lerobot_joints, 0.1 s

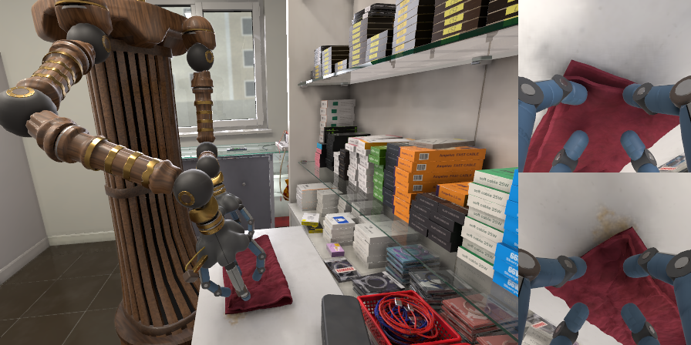R joints 49 62 -106 73 81 -53 -120, 740 -249 841, 11 32 -94, -83 56 9, 60, tips 0 -40 179, 40 0 179, 0 40 179, -40 0 179. L joints -85 1 45 98 -17 -84 -20, 535 -46 803, 36 6 -93, -48 87 -12, 60, tips 0 40 179, 40 1 179, 0 -40 179, -40 0 179. Torso joints 517. Camera 1159 -672 1273, -61 75 -24, 78 62 -4
{"right_j1.pos": 48.9, "right_j2.pos": 62.3, "right_j3.pos": -106.0, "right_j4.pos": 73.2, "right_j5.pos": 80.9, "right_j6.pos": -53.4, "right_j7.pos": -119.7, "right_grip.pos": 31, "right_thumb_x.pos": 0.0, "right_thumb_y.pos": -39.7, "right_thumb_z.pos": 179.0, "right_index_x.pos": 40.2, "right_index_y.pos": 0.1, "right_index_z.pos": 179.3, "right_middle_x.pos": 0.3, "right_middle_y.pos": 40.2, "right_middle_z.pos": 178.5, "right_ring_x.pos": -39.7, "right_ring_y.pos": 0.1, "right_ring_z.pos": 179.2, "left_j1.pos": -85.0, "left_j2.pos": 1.3, "left_j3.pos": 44.8, "left_j4.pos": 97.5, "left_j5.pos": -17.5, "left_j6.pos": -84.2, "left_j7.pos": -20.4, "left_grip.pos": 31, "left_thumb_x.pos": 0.0, "left_thumb_y.pos": 39.9, "left_thumb_z.pos": 178.6, "left_index_x.pos": 39.6, "left_index_y.pos": 1.1, "left_index_z.pos": 178.9, "left_middle_x.pos": 0.1, "left_middle_y.pos": -39.9, "left_middle_z.pos": 178.9, "left_ring_x.pos": -39.8, "left_ring_y.pos": -0.1, "left_ring_z.pos": 179.0, "t1.pos": 517.2}

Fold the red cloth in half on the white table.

{"right_j1.pos": 48.9, "right_j2.pos": 62.3, "right_j3.pos": -106.0, "right_j4.pos": 73.2, "right_j5.pos": 81.0, "right_j6.pos": -53.5, "right_j7.pos": -119.8, "right_grip.pos": 31, "right_thumb_x.pos": 0.0, "right_thumb_y.pos": -40.1, "right_thumb_z.pos": 178.7, "right_index_x.pos": 39.9, "right_index_y.pos": 0.3, "right_index_z.pos": 179.2, "right_middle_x.pos": 0.4, "right_middle_y.pos": 40.7, "right_middle_z.pos": 178.0, "right_ring_x.pos": -39.5, "right_ring_y.pos": 0.1, "right_ring_z.pos": 179.3, "left_j1.pos": -85.0, "left_j2.pos": 1.2, "left_j3.pos": 44.8, "left_j4.pos": 97.4, "left_j5.pos": -17.6, "left_j6.pos": -84.1, "left_j7.pos": -20.3, "left_grip.pos": 31, "left_thumb_x.pos": 0.0, "left_thumb_y.pos": 40.3, "left_thumb_z.pos": 178.9, "left_index_x.pos": 43.6, "left_index_y.pos": 0.1, "left_index_z.pos": 179.8, "left_middle_x.pos": 0.4, "left_middle_y.pos": -40.5, "left_middle_z.pos": 178.5, "left_ring_x.pos": -39.7, "left_ring_y.pos": -0.1, "left_ring_z.pos": 179.0, "t1.pos": 517.1}
